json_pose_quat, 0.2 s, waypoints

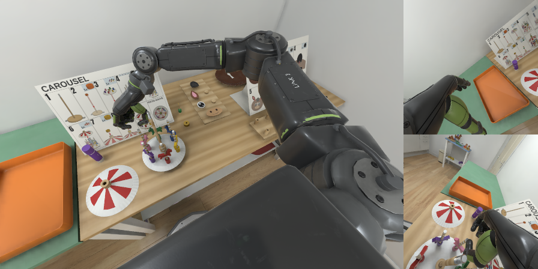R 469 15 189, -17 3 -99, 17 99 0, 9, tips 17 29 107, 18 64 108, 6 43 74, -10 40 66, -21 39 60. L 331 483 396, -1 0 -100, -100 0 1, 96, tips 15 12 123, 21 -106 124, 4 -106 125, -13 -107 122, -28 -104 102. Base. Head -29 54. Camera 86 -33 585, 51 -28 -81, -48 -88 0
{"right": {"position": [0.469, 0.015, 0.189], "rotation": [0.085, -0.085, -0.993, -0.006], "gripper": 0.009, "thumb": [0.017, 0.029, 0.107], "index": [0.018, 0.064, 0.108], "middle": [0.006, 0.043, 0.074], "ring": [-0.010, 0.040, 0.066], "little": [-0.021, 0.039, 0.060]}, "left": {"position": [0.331, 0.483, 0.396], "rotation": [0.003, 0.708, -0.706, -0.002], "gripper": 0.096, "thumb": [0.015, 0.012, 0.123], "index": [0.021, -0.106, 0.124], "middle": [0.004, -0.106, 0.125], "ring": [-0.013, -0.107, 0.122], "little": [-0.028, -0.104, 0.102]}, "base": [0.000, 0.000, 0.000], "head": [-0.498, 0.949]}

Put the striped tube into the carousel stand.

{"right": {"position": [0.468, 0.015, 0.200], "rotation": [0.089, -0.085, -0.992, -0.007], "gripper": 0.010, "index": [0.018, 0.065, 0.107], "middle": [0.006, 0.043, 0.073], "ring": [-0.010, 0.041, 0.066], "little": [-0.021, 0.039, 0.059]}, "left": {"position": [0.331, 0.483, 0.397]}, "head": [-0.497, 0.949]}
